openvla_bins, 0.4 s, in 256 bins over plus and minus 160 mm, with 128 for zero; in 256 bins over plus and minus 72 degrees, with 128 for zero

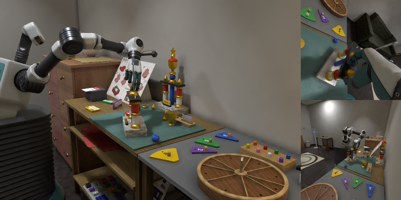R -77 -60 1305, -16 96 24, 15 26 -95, 38, tips 14 21 124, 24 73 126, 6 75 126, -10 40 66, -21 39 60. Base. Camera 1210, 0 -96 -27

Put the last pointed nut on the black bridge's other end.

126 111 127 128 128 128 98 128 128 128 128 128 128 129 126 127 128 128 128 128 128 128 128 128 128
